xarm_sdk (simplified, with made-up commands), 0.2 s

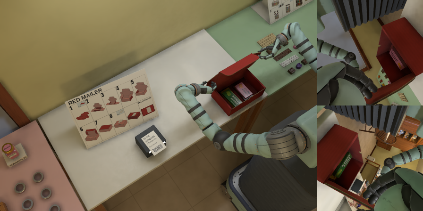R 534 -160 966, 54 70 -46, -79 61 -1, 20, tips 13 23 104, 17 55 105, 3 55 105. L 535 185 966, 56 -69 -46, 78 63 1, 20, tips 12 -23 104, 18 -56 105, 4 -55 105. Base. Camera -116 890 2404, 42 -26 -87, -54 -84 -1
right.set_servo_cartesian([533.7, -159.9, 965.6, -178.7, 62.7, -126.2])
right.set_gripper_position(206)
right.move_thumb(13.1, 23.2, 104.3)
right.move_index(17.5, 55.3, 105.3)
right.move_middle(3.2, 55.4, 105.4)
left.set_servo_cartesian([535.1, 185.3, 965.9, 178.6, 62.8, 127.4])
left.set_gripper_position(211)
left.move_thumb(12.5, -23.0, 104.3)
left.move_index(17.9, -55.9, 105.0)
left.move_middle(3.6, -55.4, 105.5)
base.move(0.0, 0.0, 0.0)

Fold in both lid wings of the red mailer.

right.set_servo_cartesian([535.1, -150.5, 963.0, -178.6, 62.7, -126.2])
right.set_gripper_position(130)
right.move_thumb(13.1, 25.6, 104.3)
right.move_index(17.5, 50.3, 105.3)
right.move_middle(3.2, 50.3, 105.4)
left.set_servo_cartesian([535.7, 176.8, 963.3, 178.7, 62.8, 127.5])
left.set_gripper_position(133)
left.move_thumb(12.5, -27.0, 104.3)
left.move_index(17.9, -51.9, 105.0)
left.move_middle(3.6, -50.4, 105.5)
base.move(0.0, -0.1, 0.0)
